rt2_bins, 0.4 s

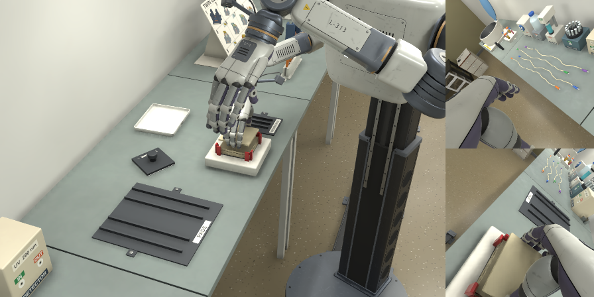R 196 -346 90, 3 1 -100, 93 36 3, 96, tips 15 -13 123, 21 100 125, 4 99 125, -12 100 121, -28 92 108. L 625 -14 517, 0 0 -100, -100 0 0, 96, tips 15 12 123, 21 -106 124, 4 -106 125, -13 -107 122, -28 -104 102. Base. Camera 1282 550 1051, -60 -54 -58, -66 75 -2

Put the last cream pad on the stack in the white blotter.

0 128 128 112 128 128 128 37 128 128 128 128 128 128 128 128 128 128 128 128 128 128 128 128 128 128 128 128 128 0 128 128 128 128 128 128 128 128 128 128 128 128 128 128 128 128 128 128
